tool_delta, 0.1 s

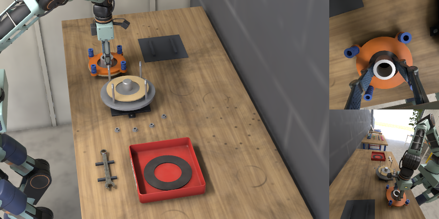R -233 1195 1782, -1 100 0, 20 0 -98, 65. Base. Camera 1231, 0 63 78, 100 1 0

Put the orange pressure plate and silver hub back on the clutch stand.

R499501485500500500524 B500500500
